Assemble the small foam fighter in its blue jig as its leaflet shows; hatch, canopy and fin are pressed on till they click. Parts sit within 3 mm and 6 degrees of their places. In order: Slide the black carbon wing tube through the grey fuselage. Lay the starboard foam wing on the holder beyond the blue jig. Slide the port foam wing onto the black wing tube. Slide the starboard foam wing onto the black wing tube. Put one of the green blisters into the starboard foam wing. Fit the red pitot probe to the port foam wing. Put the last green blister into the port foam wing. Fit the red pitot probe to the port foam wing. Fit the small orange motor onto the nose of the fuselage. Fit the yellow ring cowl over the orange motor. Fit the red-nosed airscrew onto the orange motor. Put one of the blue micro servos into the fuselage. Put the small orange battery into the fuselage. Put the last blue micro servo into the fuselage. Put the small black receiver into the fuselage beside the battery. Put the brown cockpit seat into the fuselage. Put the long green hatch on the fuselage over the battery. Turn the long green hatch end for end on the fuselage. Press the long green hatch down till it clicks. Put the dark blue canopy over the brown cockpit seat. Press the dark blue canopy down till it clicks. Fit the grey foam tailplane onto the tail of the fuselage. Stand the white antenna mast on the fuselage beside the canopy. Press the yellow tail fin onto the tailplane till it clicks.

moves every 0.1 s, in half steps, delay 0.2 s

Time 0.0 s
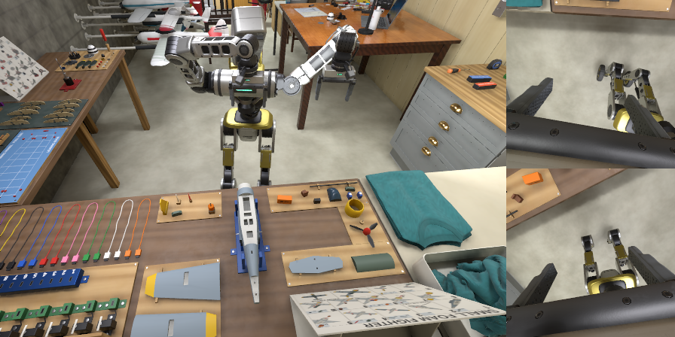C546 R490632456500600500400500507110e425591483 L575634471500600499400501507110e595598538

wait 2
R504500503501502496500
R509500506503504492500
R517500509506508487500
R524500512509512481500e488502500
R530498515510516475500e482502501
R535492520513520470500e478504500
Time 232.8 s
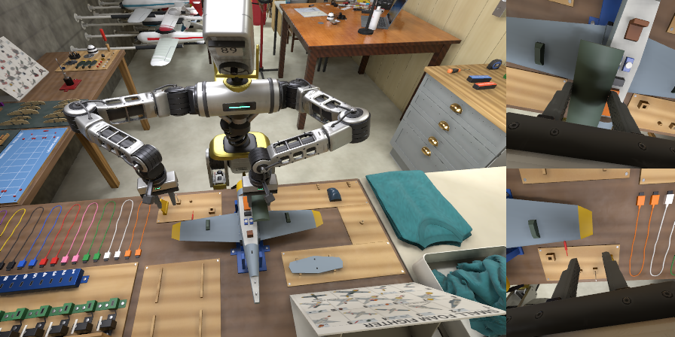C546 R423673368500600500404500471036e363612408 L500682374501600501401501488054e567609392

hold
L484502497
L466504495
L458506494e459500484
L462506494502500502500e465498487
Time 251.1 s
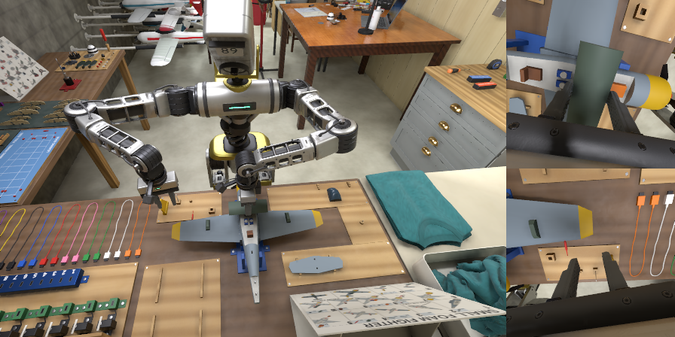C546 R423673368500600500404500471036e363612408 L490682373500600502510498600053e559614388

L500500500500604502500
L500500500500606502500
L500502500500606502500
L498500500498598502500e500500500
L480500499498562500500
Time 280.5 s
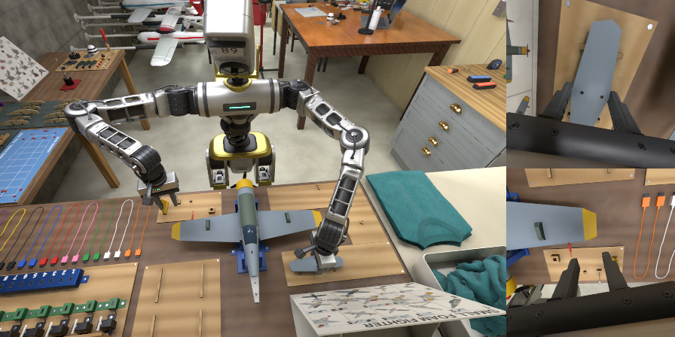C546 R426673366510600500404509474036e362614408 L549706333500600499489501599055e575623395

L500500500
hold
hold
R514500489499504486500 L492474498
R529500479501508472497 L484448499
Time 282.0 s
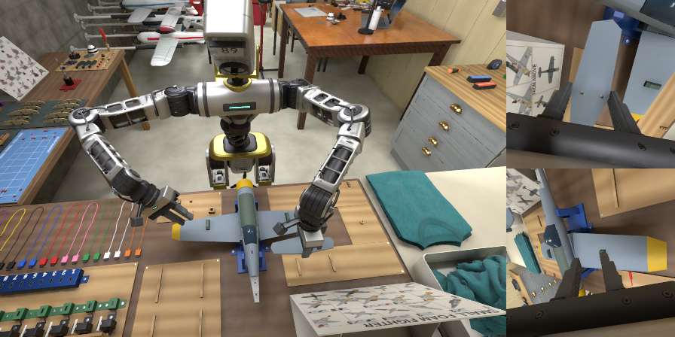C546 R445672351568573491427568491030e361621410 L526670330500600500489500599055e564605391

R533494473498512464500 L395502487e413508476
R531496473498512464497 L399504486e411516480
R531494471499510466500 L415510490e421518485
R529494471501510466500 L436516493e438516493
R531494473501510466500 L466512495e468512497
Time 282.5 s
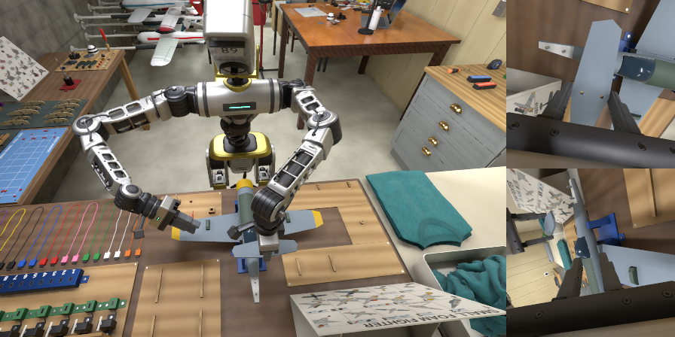C546 R453671343586547483452587497027e363628408 L499670327501600500489500599055e541608385

R531494473499512466500e514558495
R531494473498512464500e518566497
R529494473498510464497e522572501
R531494471499510466500e532584503
R535500474501510468500e538590506
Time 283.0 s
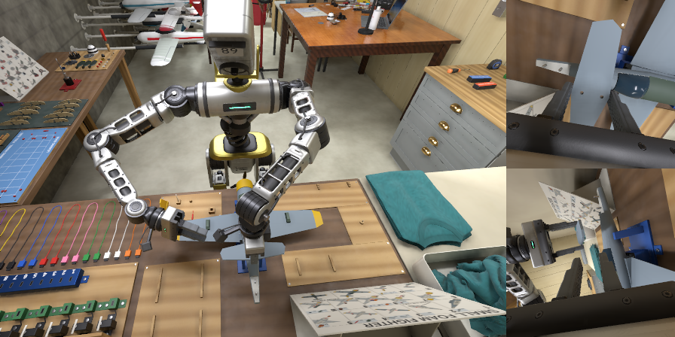C546 R462669335595517474482598500023e367643406 L495672327500600500489500599055e537609385

R541508484501508476500e540574504 L500500500
R544512494499506488500e536554500
R530508501
R512504501500500498500
hold
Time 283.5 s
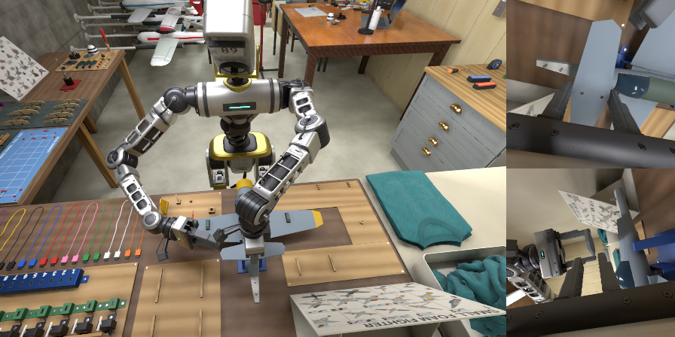C546 R471671332595501468500600500024e376660406 L495672327500600500489500599055e537609385

hold
R520500495
R540500488e527516483
R547500484498500502500e535522482
R543500484e535520484
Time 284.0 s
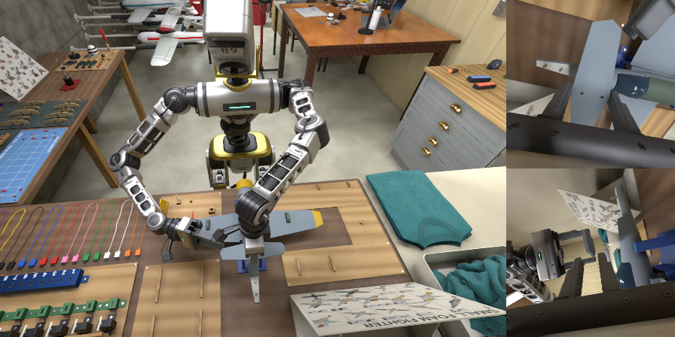C546 R476671331595500469500600500024e379662404 L495672327500600500489500599055e537609385

R539500486e533518487
R538500488e533518487
R536500488e532516489
R534500489e530514489
R520498493e520508493
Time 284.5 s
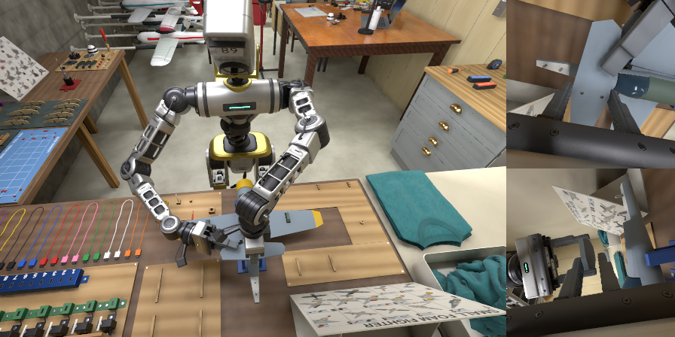C546 R486671327595500468499600499024e389667400 L495672327500600500489500599055e537609385

R506500498
hold
R500502500500500500476
hold
hold
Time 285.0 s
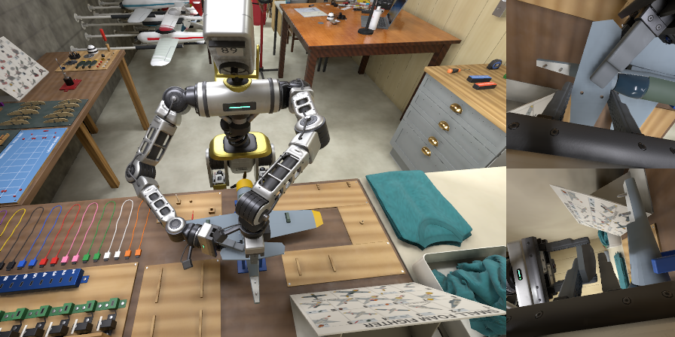C546 R489671326595500468499600499012e392668400 L495672327500600500489500599055e537609385

hold
hold
hold
hold
L500500500500500500508
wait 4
L500500500500500500513
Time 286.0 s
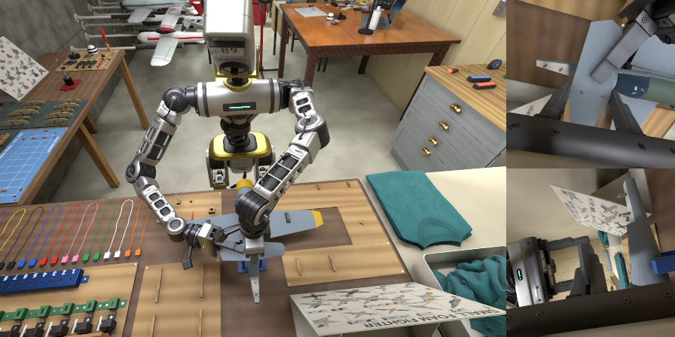C546 R489671326595500468499600499003e392668399 L495672327500600500489500599059e537609385

hold
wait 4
L504494496
L514486491
R502506490 L518478489
R503518472 L520476489
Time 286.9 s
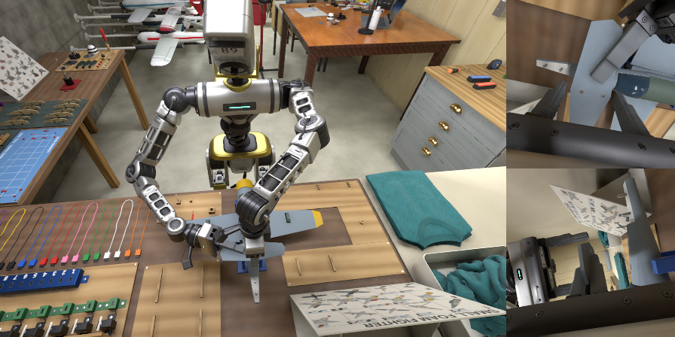C546 R489671326595500468499600499003e392668399 L496671326500600500489500599072e537609385

R506528454 L516482491
R505530442
R507528436
R507528434502502500500 L500500500
R506532448
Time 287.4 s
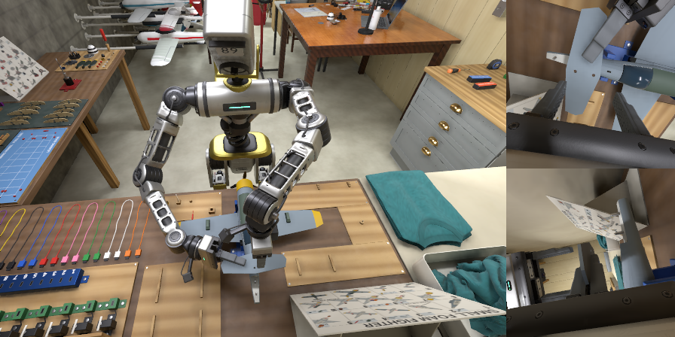C546 R490677315595500469500600499003e404669394 L499667324500600500489500599072e537608385

R503536470
R499530486
R500516496
R500504498
hold
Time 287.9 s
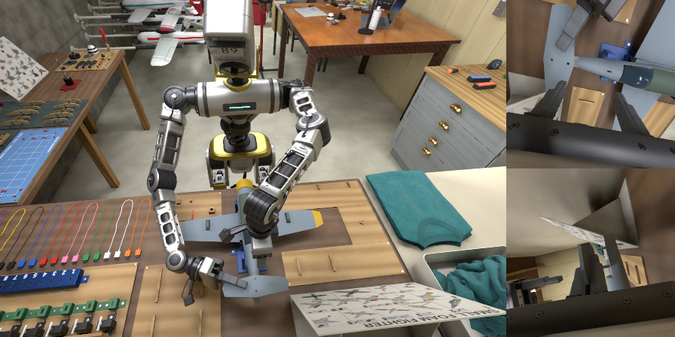C546 R491685306595500468500600500003e415668389 L499667324500600500489500599072e537608385

hold
hold
R500502500500500498500
R500506500
R500506500
R500506500
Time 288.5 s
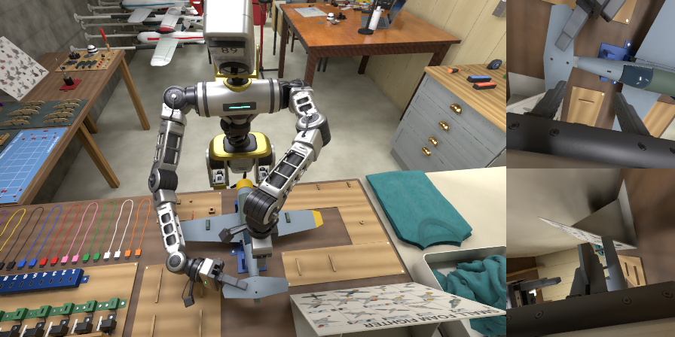C546 R491685306595499468501600500003e415668389 L499667324500600500489500599072e537608385

R500506500
R500508500
R500510500
R500508500
hold
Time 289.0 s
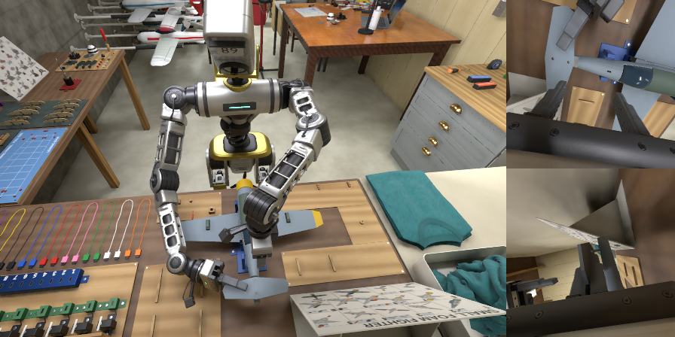C546 R491687306595499468501600500003e417668389 L499667324500600500489500599072e537608385

hold
hold
R500504500
R500510500
R500512500
R500510500
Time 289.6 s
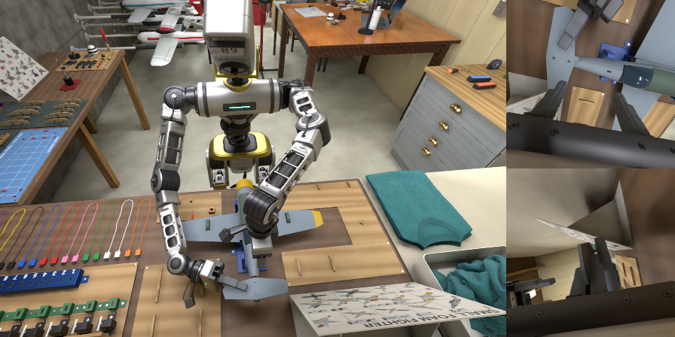C546 R491689306595499468501600500003e418668389 L499667324500600500489500599072e537608385

R500506500
hold
hold
R500500500500498500513 L519498517500488500500
L536496536500474500500
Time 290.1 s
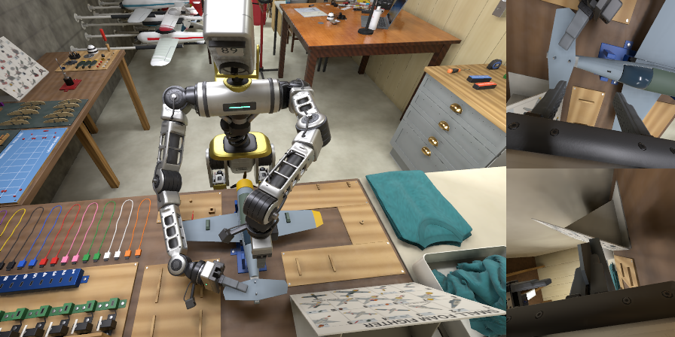C546 R491690306595499468501600500003e419668389 L499667324500600500489500599072e537608385

L550498548500466500500
R498500502 L553504556502464500500e581468524
R478500507 L555506558502462500500
R459500514 L555506558500462500500
R451500516 L554506556500462500500
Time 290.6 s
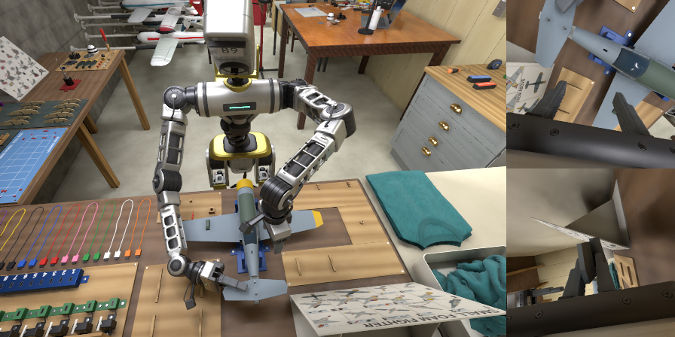C546 R490690306595499469501600500016e417669389 L512667337501600500460500592072e558600390

R451500516 L554508556502462500500
R445500518500500500500 L554508556502462500500e562484539
R437500525500500504500 L554506556502462500500e558482544
R435496535499496514500 L553506558500462500500
R440492545499492526500 L555506558500462500500
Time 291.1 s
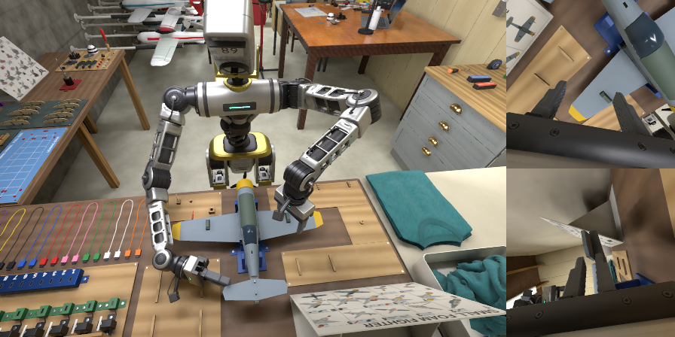C546 R475690312595501468499600500016e403671396 L527669352500600500430500572072e576596401

R452490546501490532500 L554506556502462500500
R464490546501488534500 L554506556502462500500
R468490543500488536500 L554508556502462500500
R468488543500488536500 L554508556500462500500e555520560
R466490544501488534500 L554508556500462500500e553528562
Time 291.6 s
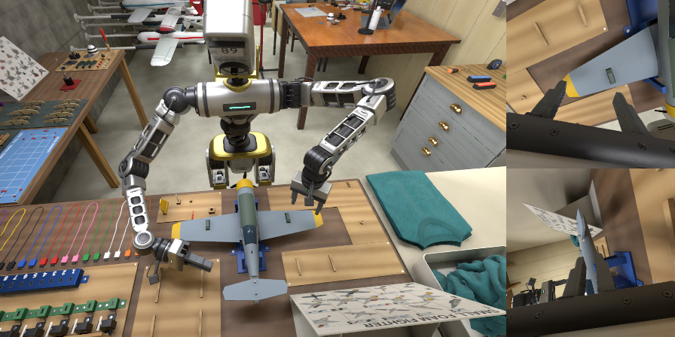C546 R462688324593528477470596499016e382662402 L541671367500600500409500542072e591596415

R466490542501488534500 L554506556502462500500e551534566
R466488542502490536500 L552506554502464500500e547538568
R464488544502490536500 L548506550500466500500
R464488544502488536500 L529504531500480500500
R464490544502488536500
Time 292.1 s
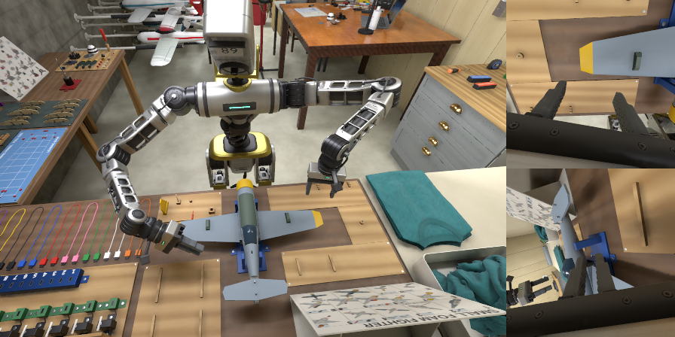C546 R453685335580558485441581495016e370648404 L556673382500600500400500509072e605605433

R464488542501488534500 L500502500502500498500
R462488542501488534500
R462486542500488536500 L500500500500500500500
R464486542500490536500
R462486542502490536500
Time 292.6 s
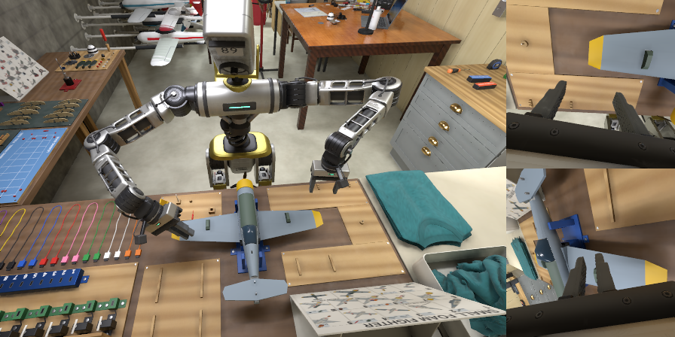C546 R443681347558581493419557488016e365638407 L557673383500600500400500506072e605605435

R462486542502488536500e494474500
R462484542502488536500e494474500
R462484542502490536500
R460484542501490534500
R460484542501490534500
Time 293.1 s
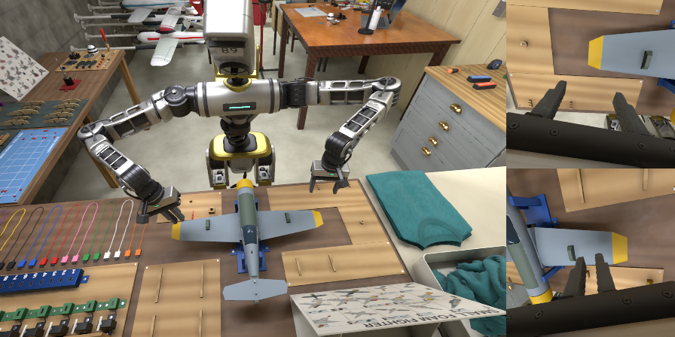C546 R432677358528596498406527480016e363631407 L557673383500600500400500506072e605606435

R460482540502488536500
R464484538501490534500
R479490523501494520500
hold
R500500500502500502500
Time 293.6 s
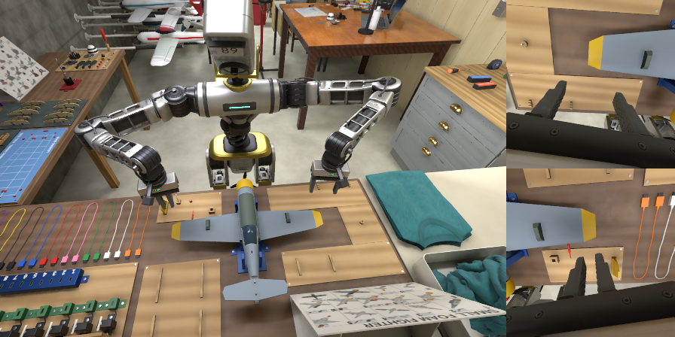C546 R423673368501600499404500472016e363629407 L557673383500600500400500506072e605606435

R500500500
hold
hold
hold
B496500500
B484500500
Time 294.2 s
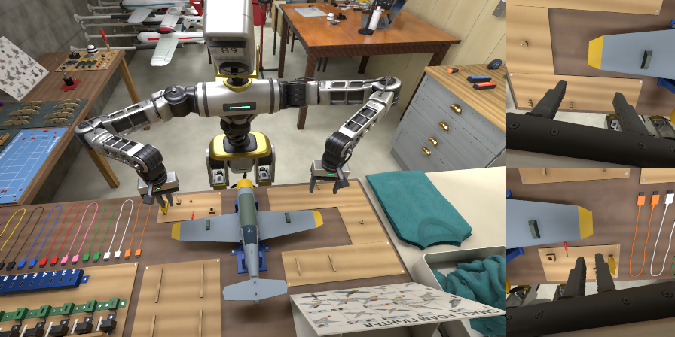C546 R423673368500600500404500472016e363629407 L557673383500600500400500506072e605606435

B472500499
B469500499
B477500500
hold
hold
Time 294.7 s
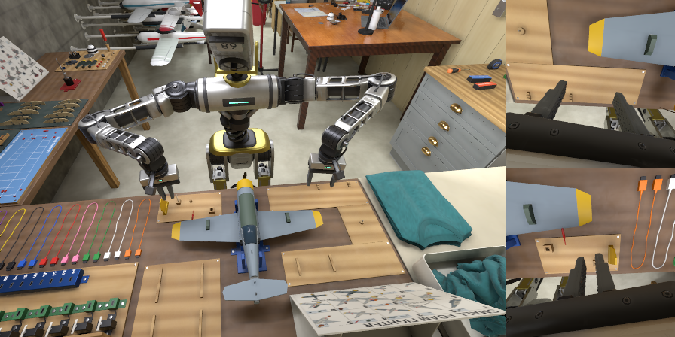C546 R421673380500600500404500472016e362629419 L555672394500600500400500506072e604606446

hold
hold
hold
hold
hold
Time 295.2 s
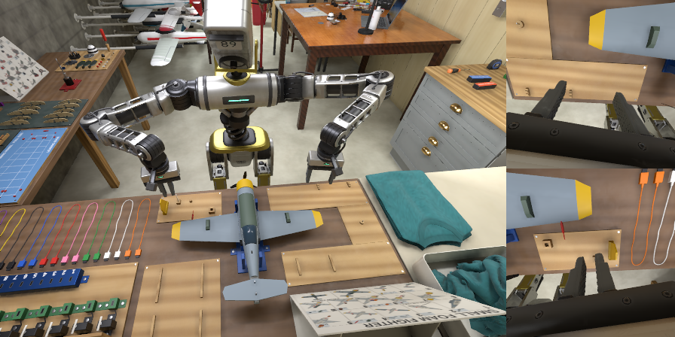C546 R421673380500600500404500472016e362629419 L555673395500600500400500506072e604606446

R495516518500504500500
R490534540500510500500
R484548555500514500500
R483554563500516500503
R483556565500516500500
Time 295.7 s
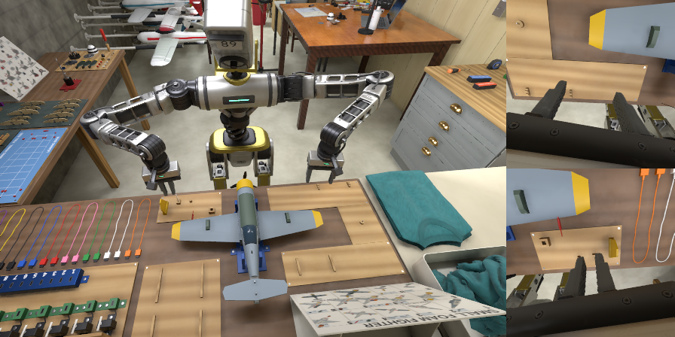C546 R420678385500600500403500477016e358629425 L555673395500600500400500506072e604606447

R485556559500516500500
R490554538500510500500
R497548518
R498530504
hold
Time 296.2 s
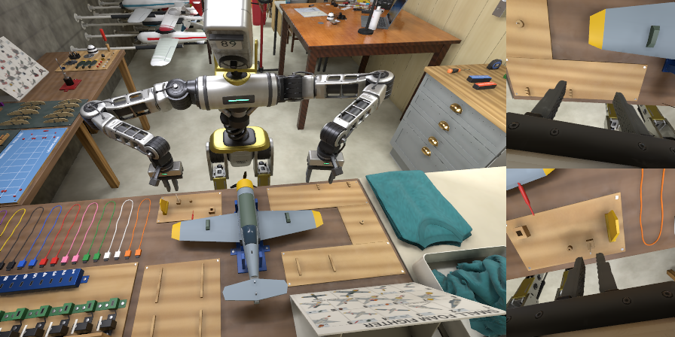C546 R416693399500600500401500489019e354629434 L555673395500600500400500506072e604606447

R500500500
hold
R500504500
R502522502500502500500
R502544502
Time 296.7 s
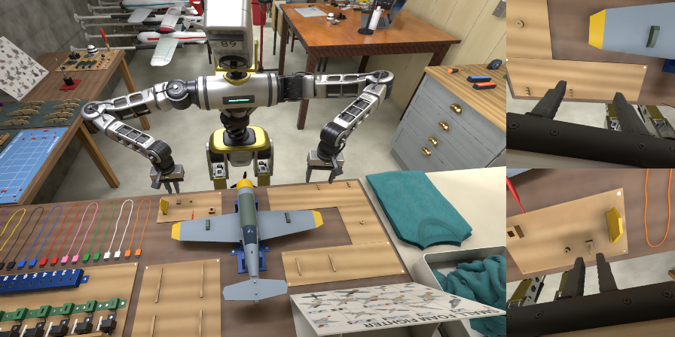C546 R416696399500600500401500489019e354629434 L555673395500600500400500506072e604606447

R502552502
R502546502
R500526500
R500510500
hold
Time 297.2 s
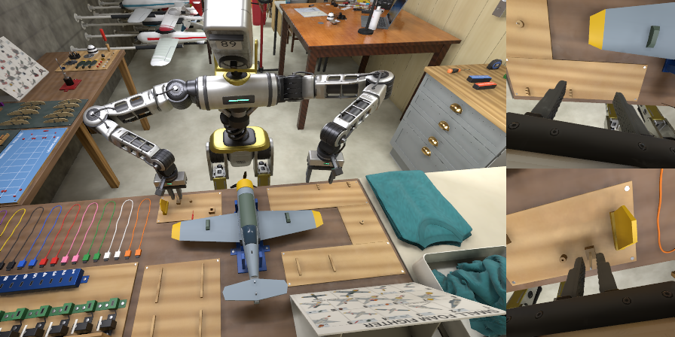C546 R417706400500600500401500490019e355633433 L555673395500600500400500506072e604606447

R500500500500500500495
hold
R500498500500500500496
hold
R500500500500500500497
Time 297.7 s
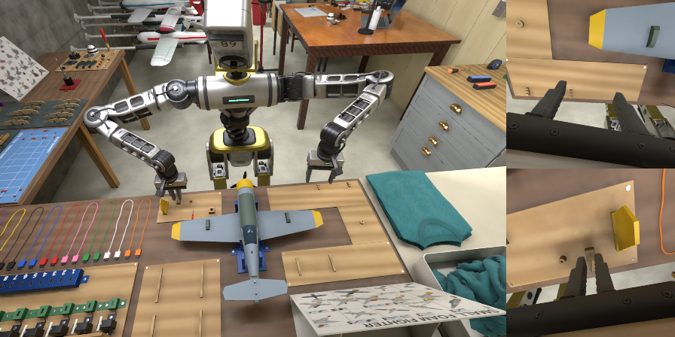C546 R417707400500600500401500489009e355633433 L555673395500600500400500506072e604606447

hold
R500500500500500500497
hold
hold
hold
